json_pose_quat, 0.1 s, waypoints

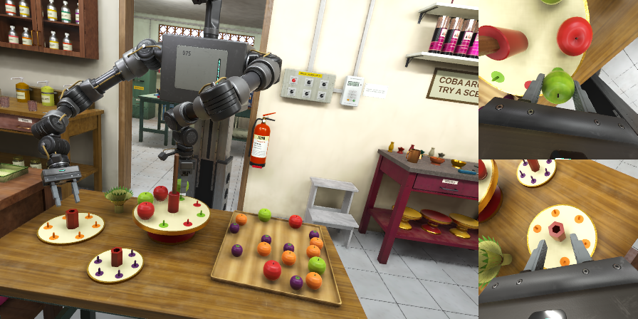R 501 -298 90, 32 56 -77, 86 -50 0, 46. L 282 23 137, 0 0 -100, -78 -62 0, 53. Base. Camera 1208 440 578, -94 -20 -29, -25 96 13
{"right": {"position": [0.501, -0.298, 0.090], "rotation": [0.172, -0.816, -0.467, -0.295], "gripper": 0.046}, "left": {"position": [0.282, 0.023, 0.137], "rotation": [0.001, 0.901, -0.433, 0.000], "gripper": 0.053}, "base": [0.000, 0.000, 0.000]}

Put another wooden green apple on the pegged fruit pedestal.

{"right": {"position": [0.501, -0.298, 0.091], "rotation": [0.170, -0.817, -0.466, -0.295]}, "left": {"position": [0.282, 0.023, 0.117], "rotation": [0.000, 0.900, -0.437, 0.001], "gripper": 0.044}, "base": [0.001, 0.000, 0.000]}
